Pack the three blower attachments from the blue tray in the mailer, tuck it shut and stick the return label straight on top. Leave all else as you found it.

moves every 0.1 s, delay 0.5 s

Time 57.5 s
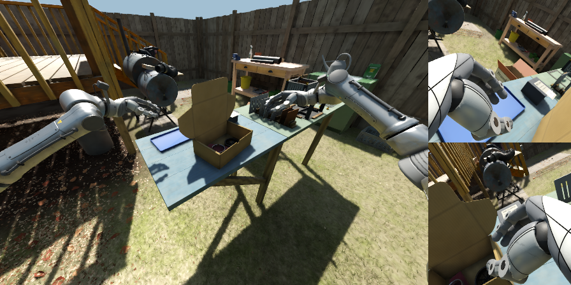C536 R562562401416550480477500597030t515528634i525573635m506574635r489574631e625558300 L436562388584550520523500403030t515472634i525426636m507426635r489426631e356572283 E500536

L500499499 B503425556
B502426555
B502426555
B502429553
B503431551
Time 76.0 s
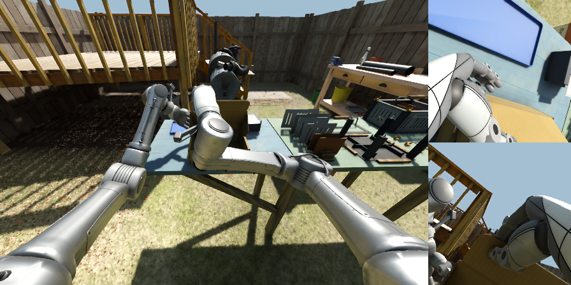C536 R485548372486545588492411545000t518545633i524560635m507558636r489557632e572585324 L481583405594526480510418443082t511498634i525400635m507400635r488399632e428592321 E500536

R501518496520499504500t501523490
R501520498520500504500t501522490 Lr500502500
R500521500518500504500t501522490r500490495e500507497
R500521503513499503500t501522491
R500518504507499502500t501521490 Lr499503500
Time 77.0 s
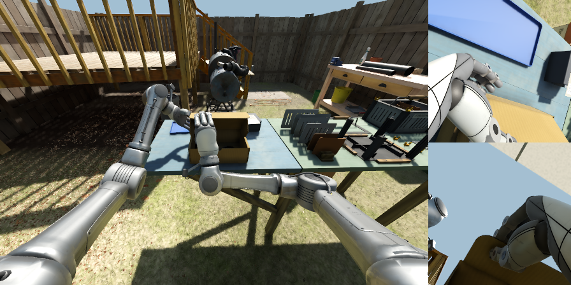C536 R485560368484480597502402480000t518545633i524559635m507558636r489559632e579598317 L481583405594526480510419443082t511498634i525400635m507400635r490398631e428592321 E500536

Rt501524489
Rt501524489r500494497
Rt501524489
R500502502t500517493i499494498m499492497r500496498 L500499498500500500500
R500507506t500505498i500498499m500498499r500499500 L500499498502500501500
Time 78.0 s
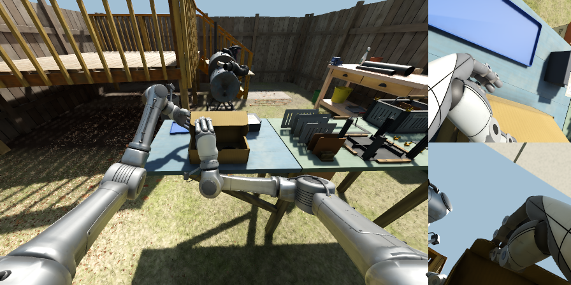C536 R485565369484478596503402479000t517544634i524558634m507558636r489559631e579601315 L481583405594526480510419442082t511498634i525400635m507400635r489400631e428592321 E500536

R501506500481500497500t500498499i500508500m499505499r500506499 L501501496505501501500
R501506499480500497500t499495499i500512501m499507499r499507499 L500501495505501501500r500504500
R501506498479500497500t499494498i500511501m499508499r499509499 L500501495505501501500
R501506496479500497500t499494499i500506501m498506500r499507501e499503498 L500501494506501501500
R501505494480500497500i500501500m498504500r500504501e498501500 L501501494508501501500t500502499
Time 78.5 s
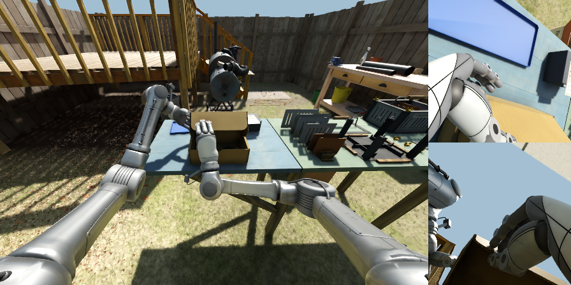C536 R485571371484489598501401489009t516537635i525560634m508564636r489562631e579603314 L481583404594528480510422439080t511497634i525400635m507400635r488400631e427593321 E500536

R501505494480500498500t500500501i500499500e496501500 L501502493509502502500
R501506494480500498500m499502501e494502501 L501502493509502502500t500502500r500503500
R501507493480500497500m500502502e492500502 L500502493510502502500
R501509493480500496500 L500503493511502502500r500502500
R501510493481500497500m501501502 L500503493512502503500t500502500
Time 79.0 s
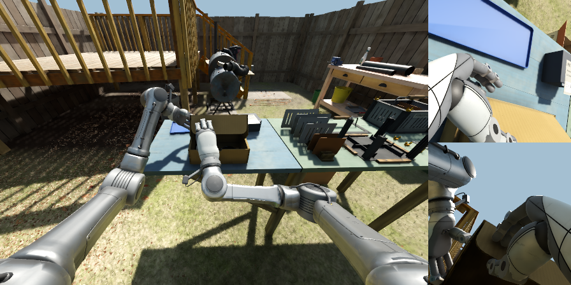C536 R485576369485526595495403526030t515528633i525574635m506574634r488573631e580606312 L481583403593531482510428431080t511497634i525400635m507400635r488400631e426596319 E500536

R500512493484500497500m500501502 L501503492512502503500
R500513494487500498500 L501504493512501503500
R500515495491500498500m500502502 L501504493511501503500r500501501
R500517497494500499500m501503502e501505497 L500505494510501503500
R501517498e504505496 L500505495509501502500t499504499r499501501
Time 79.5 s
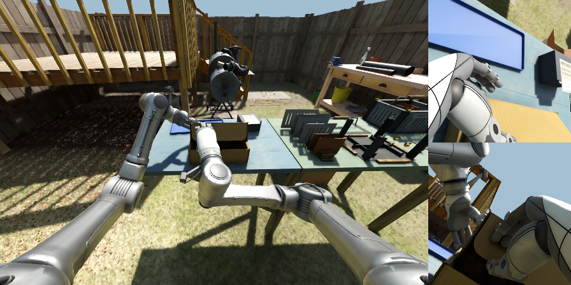C536 R486581365486557581490418557029t515528634i525572635m506574634r489573631e576607312 L481584401592537485511441420081t511497634i525400635m507400635r489401631e425602316 E500536

R500515499500500500500m501506502 L500505495507501502500
R500512499501500500500 L501504495505501501500r498502500
R500509500501500500500m500507502 L501504496504501501500t499504500
R500506501
Rm500507502
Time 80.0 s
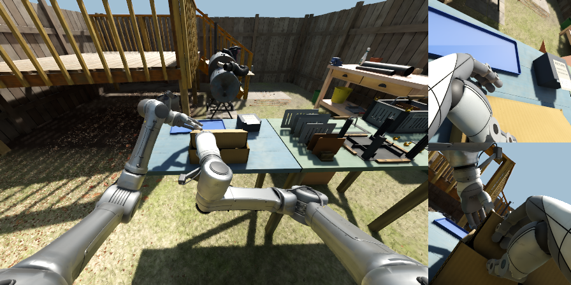C536 R486588361488569571488428568027t515528634i525572635m506570635r489573631e574609312 L481585399589544491512458410080t511497634i525400635m507400635r490400632e423608312 E500536

Rm500508502 Lr498503500
hold
R500500501m500508502 Lr497503500
R500500498 L501504497503500501500
R500499493t500502500i500499500m500503501r500498500 L501506495507500503500
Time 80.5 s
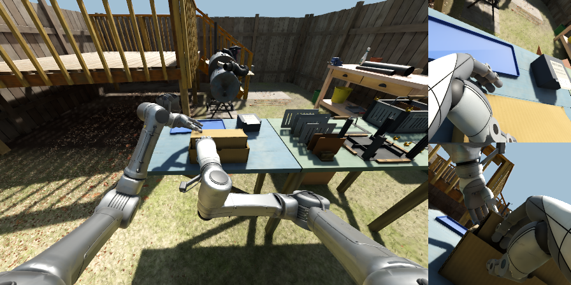C536 R486592360488567573488426566027t515528634i525572635m507570635r489573631e575612309 L481586398589546494511466407081t511498634i525400635m507400635r490399631e422611309 E500536

R501495485t500504499m500501500 L501509494509501504500r498503500
R502491480t501511498i500495499m500496499e496500500 L501509494510501503500
R508487483t501516496i499492498m500493498e501497502 L501507494511501503500t500501500r499503500
R515483493t501516496i499492498m500493498e509493503 L501508495510500503500r500503500
R524476510t499492501i500503501m500502500e521486505 L501508497507500502500t500500499r500502500
R531469524500499501500t498487503i501506502m500504501e531479506 L501507498504500502500t500500499
R535468530e538477504 L501506498t500499500r500501501
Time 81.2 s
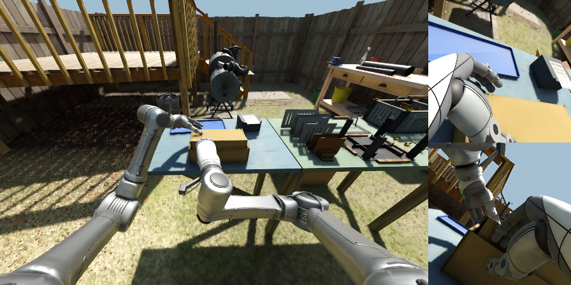C536 R486592356488568572488427567026t515530634i525572635m506573636r489572631e575613308 L481588397587549497511473404083t510500634i525400635m507400635r487400631e421613307 E500536

R537471532501498501500e540478499 L500504498501500501500r501501501
R538477534501498501500e543480494 L500501498502500500500t500498501
R539485536501498502500e543484489 L500497499503500499500
R541493537501498502500 L500491500504500498500
R542500537501498502500 L500485501505501498500
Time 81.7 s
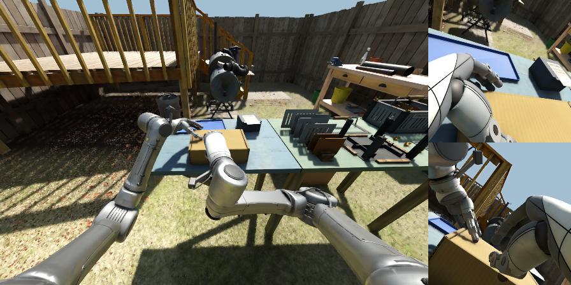C536 R493584356488568572488427567012t517539632i524567634m506568634r489571631e582608310 L481591396585552503511487402083t510500633i525400635m507400635r488401631e421618303 E500536

R541507536501498502500 L500478500505504501500r500499500
R540512536501497502500 L500477500505508505500t500499500i500503500m499503500r500501499
R539517536e526499479 L501482500505512508500t501495500i500506500m499506500r500504499
R539521535500498501500e520501481 L501489501505514510500t501492500i500509500m500509500r500508500
R539522535500498501500e514504484 L500492501506515511500t502490500i500510500m500510500r500510500
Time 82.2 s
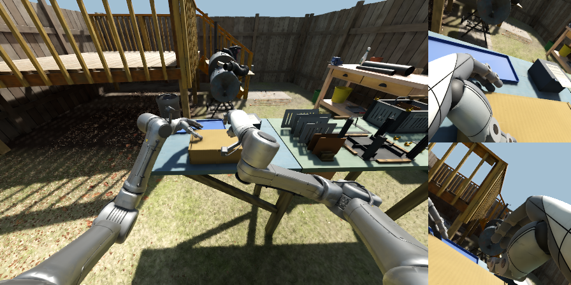C536 R515572376483568571487427567023t515531634i525570635m506571635r489572631e603598307 L481590396586551505512490401082t511498634i525400635m507400635r488401632e421619302 E500536

R538523534501498502500e508506488 L500493500506514511500t502489500i500511500m500511500r500511500
R537523534 L501495499505512509500t502490500i500511500m500511500r500511500
R536521534501499501500 L500496500504510507500t502490500i500511500m500511500r500511500
R529517531 Lt502491500i500505500m500504500r500505500
R520511525 L499498499t500498500i500504500m500504500r500504500
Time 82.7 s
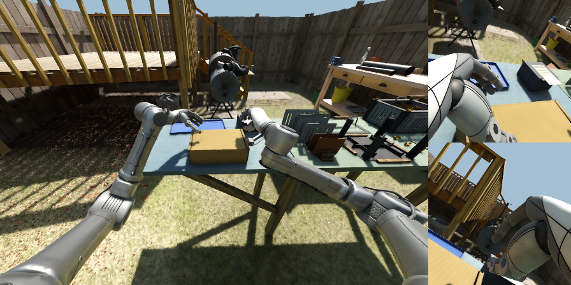C536 R533577393479567571486426566023t515531634i525570635m506571635r489572631e617596296 L482582396582558498499498400074t511495634i525405635m506404635r488404631e416610308 E500536

R509505513 L499499498500500500500t500498500m500503500
Lt500499500m500501500
R499499499 Lt501488498i499506499m500502500
Lt500498500i500501500m500501500
Lt500494499i500503500m500502500
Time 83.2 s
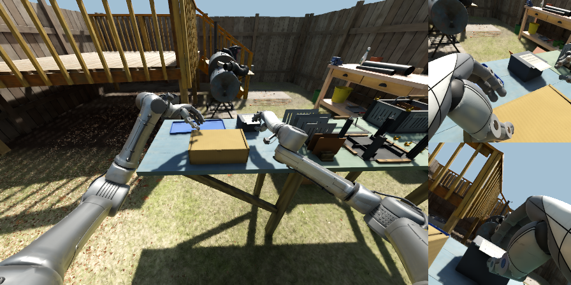C536 R553590413475566570486425565023t515531634i525570635m506571635r489572631e620598292 L481580396569571487476505403040t514478634i525422635m506422635r489422631e413601313 E500536

Lt499504501i501497501m500500501
R498499499
L499500499m500499500
hold
hold
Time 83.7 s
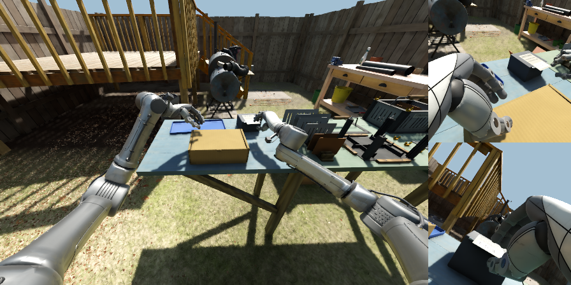C536 R556591417475566571486425565023t515531634i525570635m506571635r489572631e619599293 L481580396569571487476505403028t515470633i524427635m506424635r489424631e413601313 E500536

hold
R498503506
R497508513t500501500i500498500m500499500r500498500
R496508517t501505500i500495500m500495500r500495500
R497505516i500495500r500495500
R498501513i500495500m500495500r500495500
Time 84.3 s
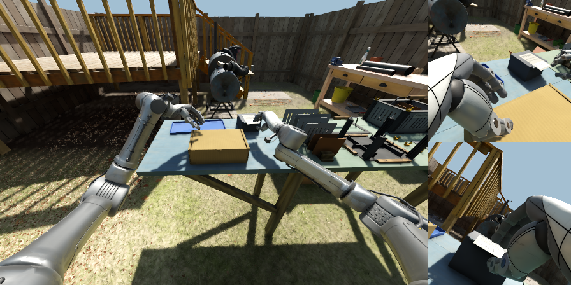C536 R556591417475566571486425565023t515531634i525570635m506571635r489572631e619599293 L481580396569571487476505403034t515474634i525424636m506424635r489424631e413601313 E500536

R498499509t500503500i500495500m500495500r500495500
R499499506t500503500i500495500m500495500r500495500
R500499504t500503500i500494500m500495500r500495500
Rt501503500i500494500m500499500r500495500
R499499501t500499500i500494500m500501500r500495500
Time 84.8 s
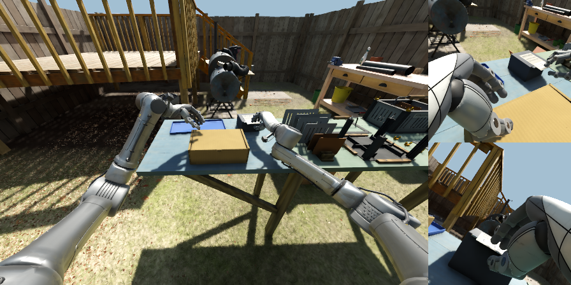C536 R555595423475566571486425565016t516535634i525566636m506567635r489567631e614600297 L481580396569571487477505403034t515474634i525424636m506424635r489424631e413601313 E500536

R499500501t500506498i499497498m500498499r500495500
Rt501513496i498495497m500496499r500498499
Rt502519494i498494496m500495498r500498499
Rt501517494r500497499
R499501500t501514495i499492497m499494498r500497499 L499499500500501501500
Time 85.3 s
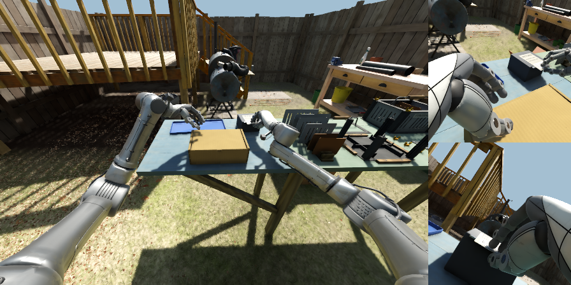C536 R554595427475566571486425565007t516537634i525559636m507561635r489561631e611600300 L481580396569571487477505403034t515474634i525424636m506424635r489424631e413601313 E500536

R499498500t500512496m499494497r500496498 L499498500502504503500
R499492500499500500500t500511496 L498498499503508506500
R499481500t500512496i498491496 L498497499505512509500
R499469498t500511496m500497499r500498499 L498496499506515510500
R499457496t499510496e512466509 L498496499506515511500
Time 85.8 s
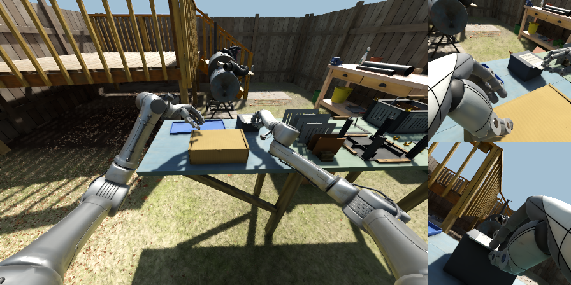C536 R554594427475566571486425564001t517542633i524558635m507561635r489558632e611600300 L481580396569571487476505403034t515474634i525424636m506424635r489424631e413601313 E500536

R500453495t499508497m500497499r500501501 L498496498506515511500
R497456494t499508497i499492497 L499496498506515511500
R491464491t498508497 L500497499506515511500
R477478480501501500500t498508497m500496498r500499500 L499497499506514511500
R465489469t498509497 L499498498506515511500
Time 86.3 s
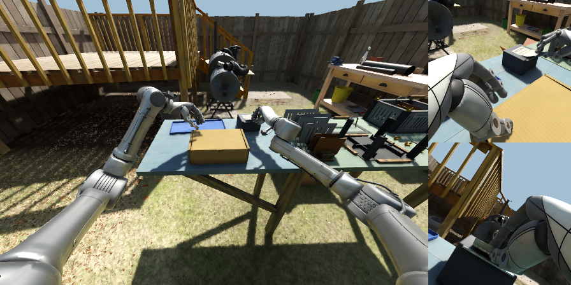C536 R554587427475566571486425565000t518545632i524556634m506557634r489554630e613594301 L480580396558579481460507409034t515474634i525424636m506424635r489424631e412594316 E500536

R457497463503502501500t498509497 L499498498506515511500
R456498462504503502500t498509497r500499500e483524503 L500497498506515511500
R456500462504503502500t498509497e480525504 L499497498506514511500
R456500462505504502500t497509497e476525506 L499498498506515511500
R456500462505504502500t497509497r500499500 L500498497506515511500
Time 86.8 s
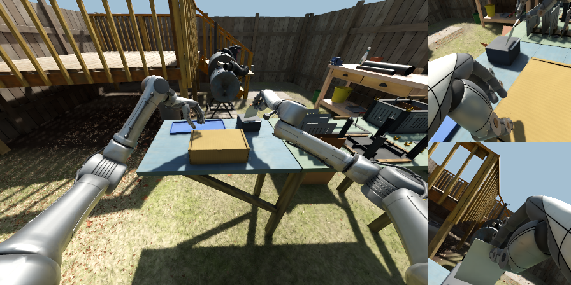C536 R550568422476566571486425565000t518544632i525556635m506558634r489555631e617581304 L479580395535591477436505423034t515474634i525424636m506424635r489424631e413583321 E500536

R456500462505504502500t497509497 L500498497506515511500
R457500461504503501500t497509497 L499498497506515511500
R458499462504503501500t497509497r500499500e465518508 L499498497506515511500
R463499467t497509497m500495498e467512508 L499498497506514511500
R470499473501501501500t496509497e473509506 L499498497506514511500
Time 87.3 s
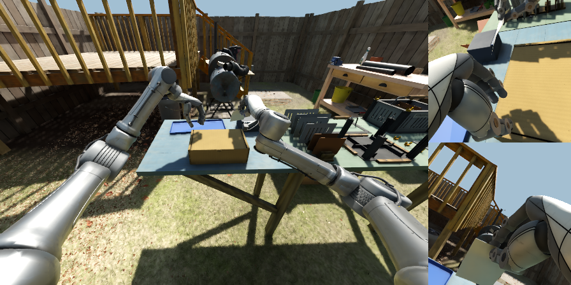C536 R528567404478560577492421560000t518544632i525556635m506557634r489554631e609592305 L478579395510598481417498444034t515474634i525424636m506424635r489424631e417573325 E500536

R483499484t496509497r500499499e484505504 L499498497505513510500
Rt496509497e494502501 L499498497504510508500
R499499499t496509497i498492497 L500499498502506504500
Rt496509497
R500500499501500500500t496509497
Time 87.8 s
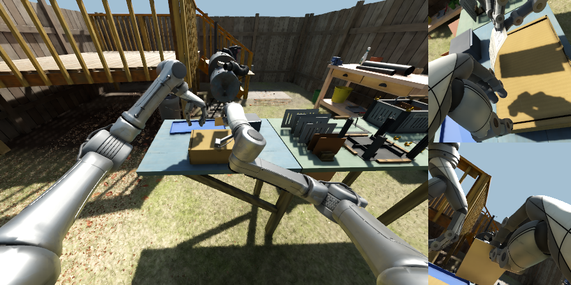C536 R508567385481554582497416555000t518544633i525556635m506557634r489553631e593603309 L477579395487599492407485467034t515474634i525424636m506424635r489424631e420566327 E500536

Rt496510497i499491497
R500499499t496510497
Rt496510496m499495497
Rt496511496m499494498
R500502500500501501500t495511496
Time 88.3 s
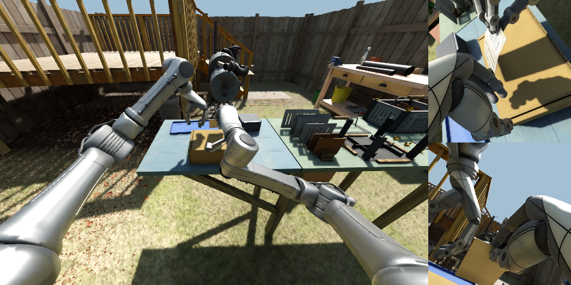C536 R503567381481554582498416555000t518544633i524556635m507557634r489552630e588604310 L476579395475597501405476480034t515474634i525424636m506424635r489424631e422563328 E500536

R501508501500503504500t495511496
R501513502499503505500t495511496m500494497
R500515503497502503500t495511496e498507496
R500515501493500501500t495511496 L505498498
R500515498489500500500t495511496 L516498498500499500500
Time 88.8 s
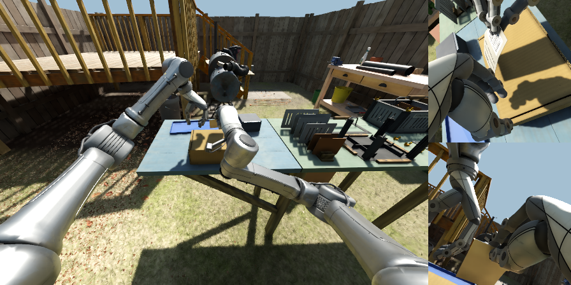C536 R503567381481553582498416554000t518544633i525555635m506557634r489552630e589604310 L476579395475597500405476480034t515474634i525424636m506424635r489424631e422563328 E500536

R501516494486500499500t495511496 L529500497
R501515492484500499500t495511496 L538504497
R501514492484500499500t495511496 L539510497
R499513491485500499500t494511496 L536515496
R499511492487500499500t494511496e496496505 L526518495
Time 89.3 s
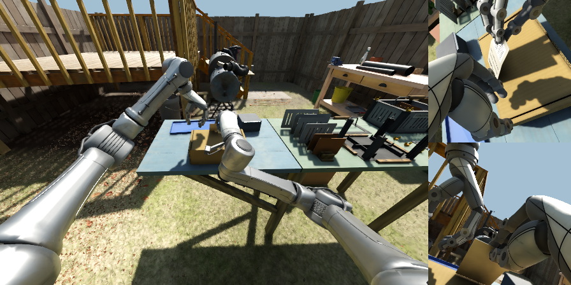C536 R504573383481555581504418557000t517544633i525555635m506556635r489552630e587608308 L476579395475597500405476480034t515474634i525424636m506424635r489424631e422563328 E500536

R499507494489500499500t494511496 L512518495
R500504496492500499500t494511496 L501515496
R499502497495500500500t494512496 L496512497
R500501498t494512495i498493497 L496509498
Rt494513495 L496508499i500499500
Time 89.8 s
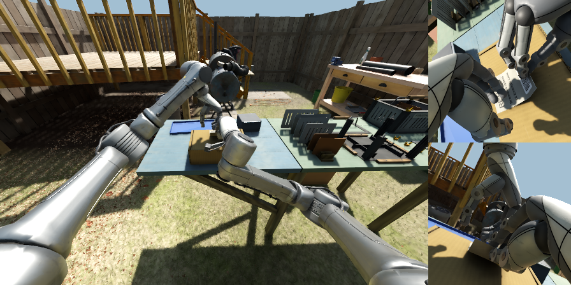C536 R504583379481576562503437578000t517544633i525555635m506556635r489552630e584608309 L494582394475597500405475479034t515474634i525424636m506424635r489424631e434564329 E500536

Rt495514495
Rt495514495 Li500497501
Rt495513495 Li500496501
Rt495513495
R500498500t495513495 Li500495502
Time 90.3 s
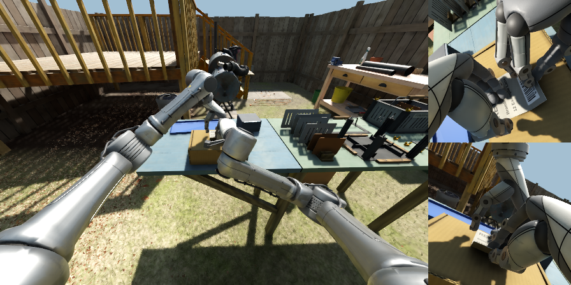C536 R503586377482583552502447585000t517542634i525554635m506556635r489553631e583607310 L497588393476597501405477479033t515474634i525427635m506424635r489424631e434568329 E500536

Rt497507498i499497499m500497498r500499500
R500497501t500501500i500501500m500500501r500500501 Li500495502
Rt500499500m500501500r500501500 Li500494502
R500497499i500501500m500501500
Rt500499499i500501500m500501499r500502499 Li501493502
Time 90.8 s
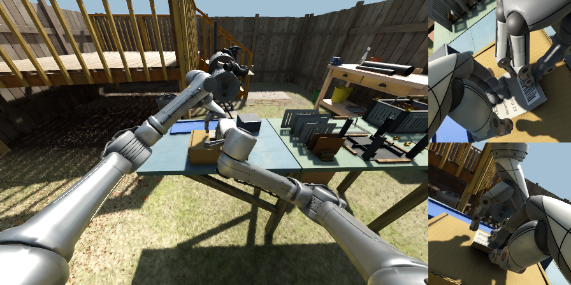C536 R504586377482583552502447585000t517542634i525554635m506556635r489553631e583607311 L497588393477597500405477479033t514474634i525426634m506424635r489424631e434568329 E500536

R500497498t500499500i500502500m500502500r500502500
Rt499495500i500505500m500505500r500506500 Li501492502
R500496497t499493500i500509501m500508501r500510501
R500496496t499492499i500508500r500510501 Li500492502
R501496495i500505500 Li500491501
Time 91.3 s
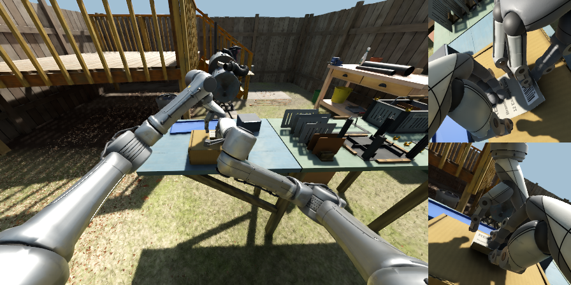C536 R504585378482583552503447585000t517541634i525555635m507557635r489554631e583606311 L497588393477597500405477479033t514474634i524427635m506424635r489424631e434568329 E500536

R501496493t499495500i500502500
R501496491
R500496491 Li500490502
R500496494t500498500
Rt500499500
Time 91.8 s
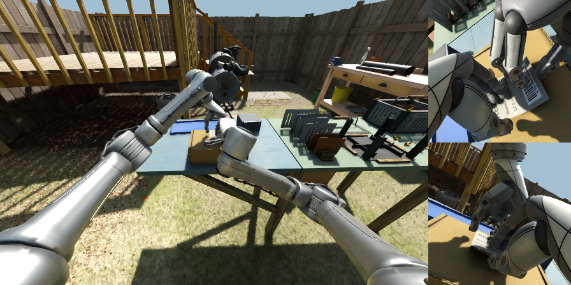C536 R504585377482583552503447585014t516534634i525564635m507565635r489564631e583606311 L497588393477597500405477479033t514474634i525426635m506424635r489424631e434568329 E500536

Li500489502
Rt500501500
Rt500503500 Li500489502
Rt501504500
R501501502 Li500488502
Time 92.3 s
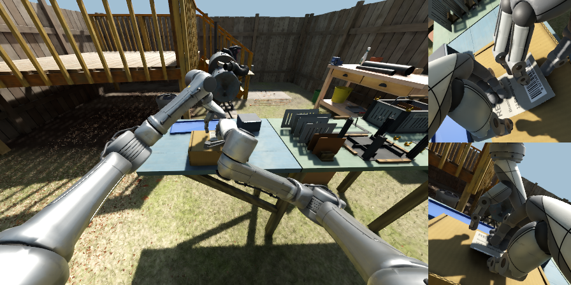C536 R504585375482583553503447585018t515532634i525566635m507566636r489567632e583607310 L497588392477597500405477480033t514474634i525426635m506424635r489424631e434568329 E500536

hold
hold
hold
R500498492 L498504500i500487502
R503496484 L498500500
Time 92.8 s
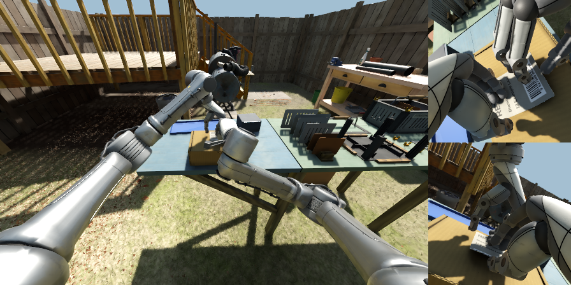C536 R504584375482583553503447585017t516533634i525566635m507566636r489567632e583607311 L497588393477597500405477480033t514474634i525426635m506424635r489424631e434568329 E500536

R511489478e508498498 L498494499i500487502
R521481476t500498500i500502500m500502500r500502500e514493499 L500491495
R533474478t499495500i500506500m500506500r500506500e523490498 L502492484i500494501
R542472483t499492500i500509500m500509500r500509500e530488495 L503496476i500507499
R546472489t498490500i500511500m500511500r500510500e535487491 L502504479i500511498
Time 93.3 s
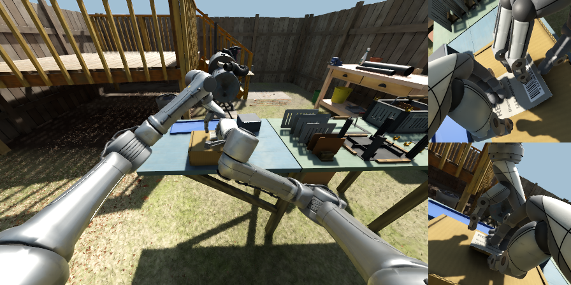C536 R504585374482583553503447585015t516535634i525566635m507566636r489567632e583607310 L496588393476597500405477480033t514474634i525425635m506424635r489424631e434568329 E500536

R545476494t498489500i500511500m500511500r500511500 L501510487i500510498
R536482497t498489500i500511500m500511500r500511500 L499510494
R525488499t498489500i500511500m500511500r500511500 L498507498
R513493499t498489500i500511500m500511500r500511500 L497505499
Rt498489500i500511500m500511500r500511500 L496505499
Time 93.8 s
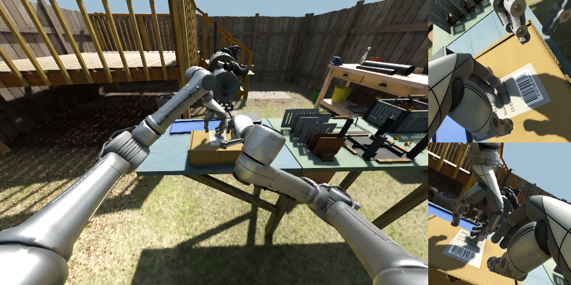C536 R517575364481583553503447585025t515530634i525571635m507572636r489572632e592604308 L497585387475597501405476479039t514474634i525414637m506424635r489424631e432569328 E500536

Rt498489500i500511500m500511500r500511500 Li501499501
Rt498489500i500511500m500511500r500511500 L496506500
Rt498489500i500510500m500510500r500510500 L497505500
Rt498489500i500510500m500510500r500510499 L497504499
Rt499491499i500508500m500509500r500509499 L499501499i501498501
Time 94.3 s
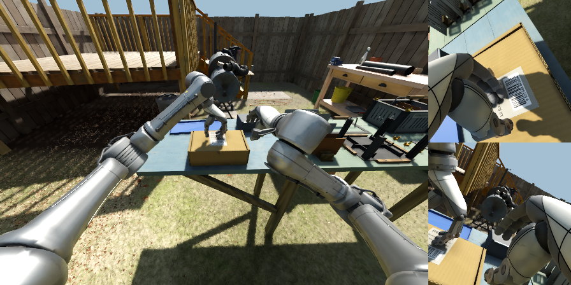C536 R533567362481583552503447585060t512513634i525589635m507589636r488590632e604600304 L497589384476597501405477479034t514474634i524425635m506424635r489424631e430573328 E500536

Ri500505499 L500496498
L500491492
L500488485i500499500e494493501
L500492479e486493500
L500499477i499501499e486500498
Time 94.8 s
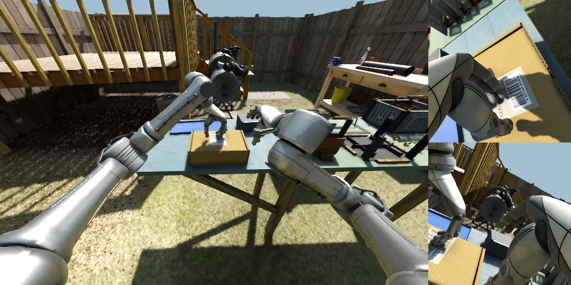C536 R534567362482583553503447585092t510497634i525605636m507605636r488605632e604600304 L497589385476597500405477479034t514474634i525425635m506424635r489424631e430573328 E500536

L500506483500500500500
L499510491
L498511496
L497507498
L497504499i500499501
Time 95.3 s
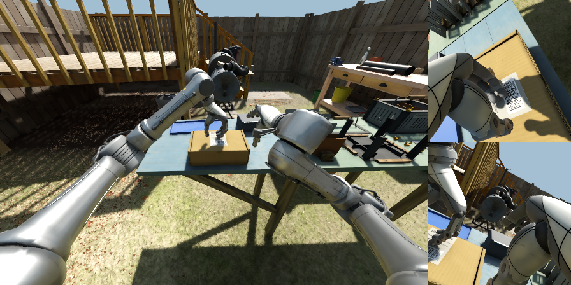C536 R534567362482583552503447585104t509490633i525608636m507612636r488613631e604600304 L497585380475597500405476479034t514474634i526424636m506424635r489424631e427571327 E500536

L497505499
hold
Li501498501
hold
hold
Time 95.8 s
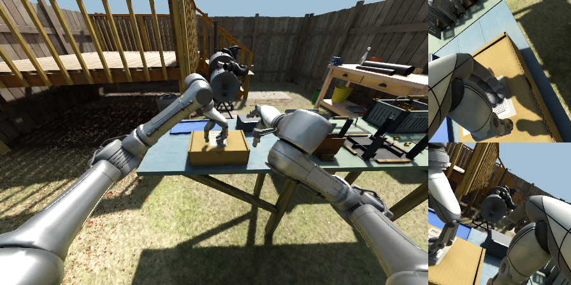C536 R534567362482583552503447585104t509490633i525608636m507612636r488613631e604600304 L497589375475597501405476479034t514474634i524425635m506424635r489424631e423575326 E500536

hold
Li501497501
R498498499
R498498498
hold
Li501496502
hold
L497504499
L497499499
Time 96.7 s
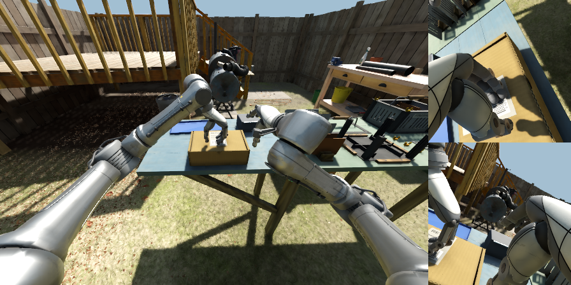C536 R533567362482583553503447585104t509490633i525608636m507612636r488613631e604600304 L497589375476597501405477479033t514474634i525425635m506424635r489424631e423575326 E500536

L497490499
L493475497i501497500e494479503
L486461494i500500499e487466504
L474457490t499504500i499498499m500496500r500496500e474462500
L465461487t499507500i499495499m500493500r500493500e466466495
L465471487t498510500i499492500m500490500r500490500e466474492
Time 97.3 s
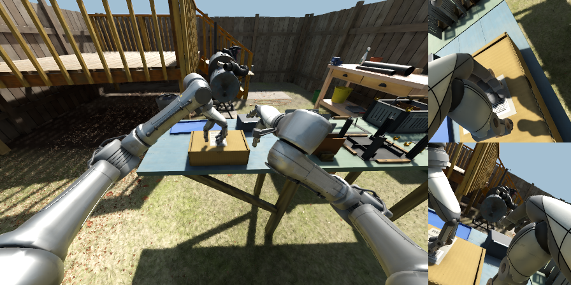C536 R533567362482583552503447585104t509490633i525608636m507612636r488613631e604600304 L497588375476597500405476479035t514474634i525423637m506424635r489424631e423574326 E500536

L470480489t498511500i500490500m500489500r500489500e469476491
L482490494t498511500i500489500m500489500r500489500e481483494
Lt498511499i500489499m500489500r500489500
Lt498511499i500489499m500489500r500489500
Lt498511500i500489500m500489500r500489500
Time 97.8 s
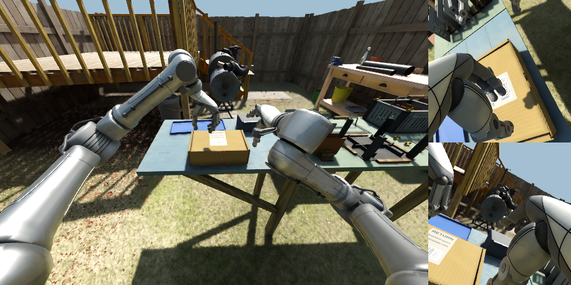C536 R533567362482583553503447585104t509490633i525608636m507612636r488613631e604600304 L487572371475597501405476479041t514478634i525420636m506420635r488420631e413560326 E500536

Lt498511500i500490500m500489500r500489500
Lt498510500i500493501m500489500r500490500
Lt499508499i500493500m500492500r500492500
Lm500495500
Li500497499
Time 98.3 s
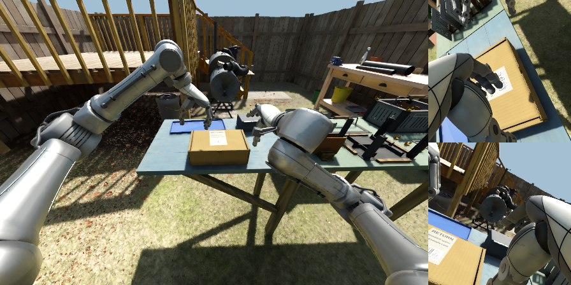C536 R533566362482583552503447585104t509490633i525608636m507612636r488613631e604599305 L480566369475597501405476479075t511495634i525403635m506403635r488402631e404552323 E500536

hold
hold
hold
hold
hold
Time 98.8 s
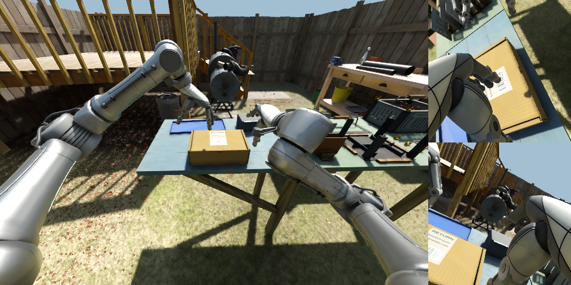C536 R533566362482583552503447585104t509490633i525608636m507612636r488613631e604599305 L480566369475597500405476479104t509510633i525389635m507388635r488388632e404552323 E500536

hold
hold
hold
hold
hold
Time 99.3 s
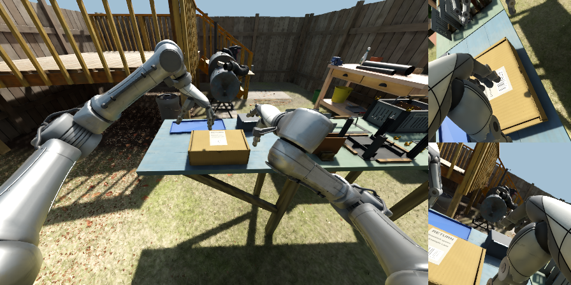C536 R533566362482583552503447585104t509490633i525608636m507612636r488613631e604600305 L480566369475597500405476479104t509510633i525388635m507387635r488387632e404552323 E500536

hold
hold
hold
